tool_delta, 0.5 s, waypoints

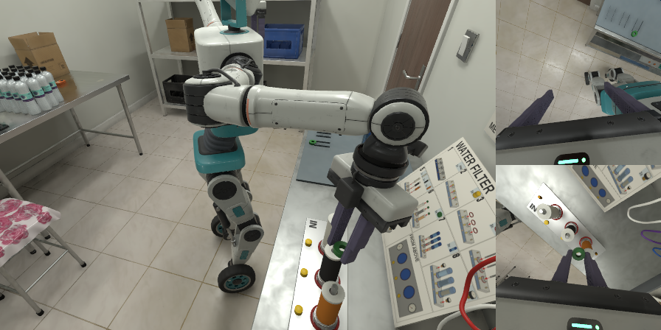R 158 407 291, -10 99 -3, 34 1 -94, 30. L 37 257 1310, 0 100 0, 21 0 -98, 128. Base. Camera 633, -2 59 80, 100 3 0

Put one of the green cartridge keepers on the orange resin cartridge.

R476535532499499500470 L500500500500500500500 B500500500
